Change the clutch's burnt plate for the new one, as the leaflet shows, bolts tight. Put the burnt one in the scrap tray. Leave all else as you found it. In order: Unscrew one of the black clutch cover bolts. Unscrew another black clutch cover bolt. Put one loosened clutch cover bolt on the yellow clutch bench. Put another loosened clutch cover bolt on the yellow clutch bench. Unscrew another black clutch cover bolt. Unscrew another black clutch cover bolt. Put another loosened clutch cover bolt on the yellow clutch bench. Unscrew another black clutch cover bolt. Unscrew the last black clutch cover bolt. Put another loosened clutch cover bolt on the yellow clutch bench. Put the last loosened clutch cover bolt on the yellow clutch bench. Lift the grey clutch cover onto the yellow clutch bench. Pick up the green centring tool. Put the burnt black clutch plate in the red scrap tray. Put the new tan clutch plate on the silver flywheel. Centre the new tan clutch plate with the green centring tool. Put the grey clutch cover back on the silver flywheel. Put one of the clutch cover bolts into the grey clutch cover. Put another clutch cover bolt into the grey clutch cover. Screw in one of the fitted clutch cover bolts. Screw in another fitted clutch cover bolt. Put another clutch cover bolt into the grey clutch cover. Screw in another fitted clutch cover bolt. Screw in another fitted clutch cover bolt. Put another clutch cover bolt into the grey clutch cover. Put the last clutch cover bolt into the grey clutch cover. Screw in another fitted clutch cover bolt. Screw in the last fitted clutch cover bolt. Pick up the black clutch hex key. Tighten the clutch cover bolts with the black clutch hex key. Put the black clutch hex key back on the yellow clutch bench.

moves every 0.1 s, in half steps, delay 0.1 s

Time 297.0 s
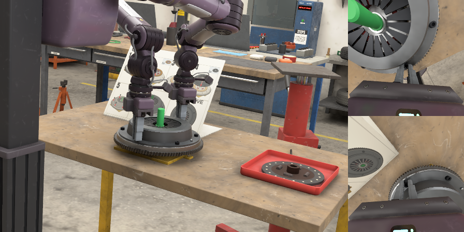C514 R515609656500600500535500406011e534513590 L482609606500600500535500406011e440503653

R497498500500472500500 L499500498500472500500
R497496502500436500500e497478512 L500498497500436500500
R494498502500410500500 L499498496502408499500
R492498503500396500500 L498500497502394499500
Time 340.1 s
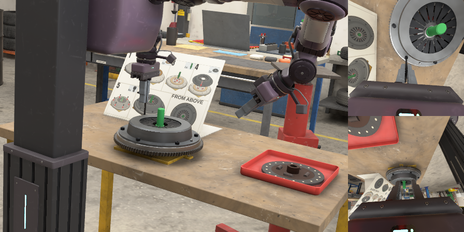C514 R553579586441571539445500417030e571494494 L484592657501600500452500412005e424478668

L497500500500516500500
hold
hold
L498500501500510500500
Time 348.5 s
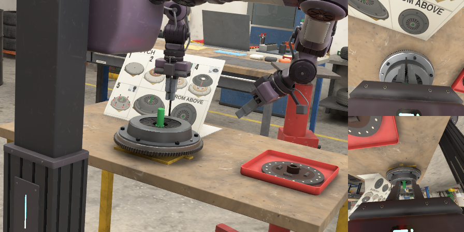C514 R553579587441571539445500417030e571494494 L507589657500600500595500468005e437492666

L541498478500488500500e547502480
L525500484e532504486
L514498492500498497500
hold
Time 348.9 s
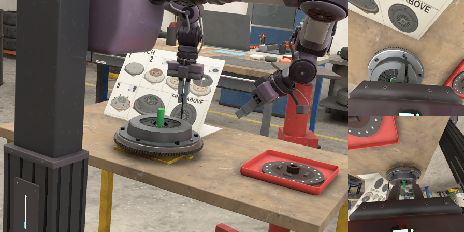C514 R553579586441571539445500417030e571494494 L516589653500600501597500475005e448491661

L499500498500500500500
L497498500
hold
hold
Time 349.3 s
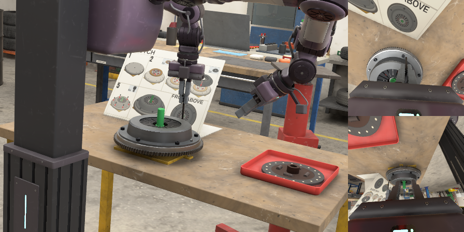C514 R553579587441571539445500417030e571494494 L516589653500600500597500475005e448491661

hold
L491498501496500501500
L486500505491500501500
L485502511485500503500
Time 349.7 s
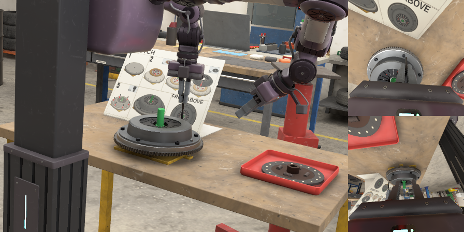C514 R553579586441571539445500417030e571494494 L515589654499600497597500475005e447492662

L487502509482500503500
L490506507487500502500
L495510504494500502500
L496510501
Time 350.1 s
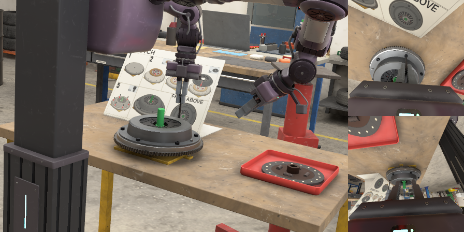C514 R553579587441571539445500417030e571494494 L514591655497599488597500475005e447493662

L497508500
L497506502500498500500
L497502502500496500500
L496502495509492499500
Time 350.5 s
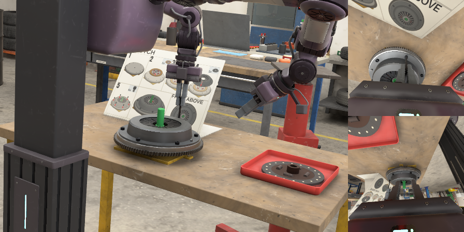C514 R553579586441571539445500417030e571494494 L514592656497599487597500476005e447495661

L496504491518492497500
L495504489518498497500
L494504492515506497500
L495504494
